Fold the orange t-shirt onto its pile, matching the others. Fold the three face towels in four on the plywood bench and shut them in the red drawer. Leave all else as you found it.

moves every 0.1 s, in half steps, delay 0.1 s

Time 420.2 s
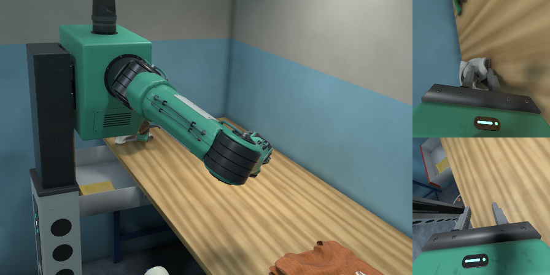C522 R532674594471577557596522520050e523603477 L442717785506557582496582443030e371623755

L498488494
L498486497
L498488497
L498492497
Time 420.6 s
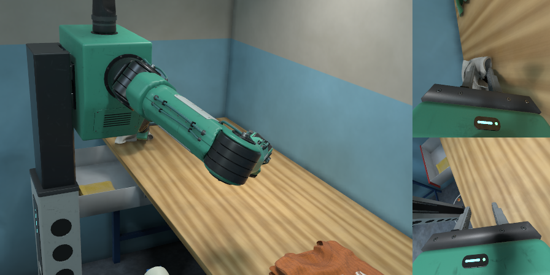C522 R532674594471577557596522520050e523603477 L442714784506557582496582443030e371621755

hold
hold
hold
L500500500488500500500
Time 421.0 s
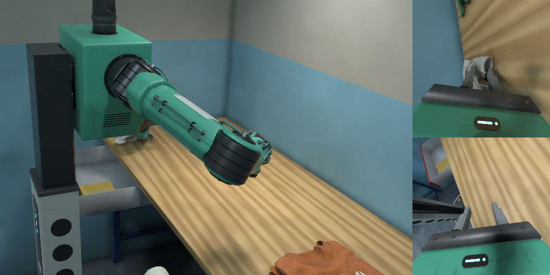C522 R532674594471577557596522520050e523603477 L442714784506557582496582443030e370621755

L500502500479500501500
L498500501475500502500
L498502501472500501500
L499502503472500501500
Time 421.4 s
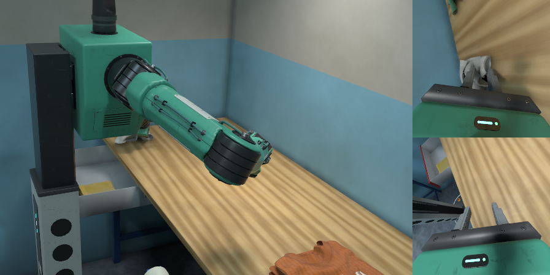C522 R532674594471577557596522520050e523603477 L442714784505569572495573431030e369617756

L498502501473502503503
L498502501473502503500
L500502500473500503500
L500504500473500503497
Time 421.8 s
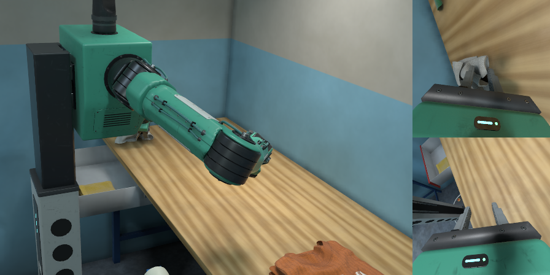C522 R532674594471577557596522520050e523603477 L442715785505582557493557418033e368611757

L500508500473500503500
L498510501475500502500
L497508499475500502500
L497508499475500502500
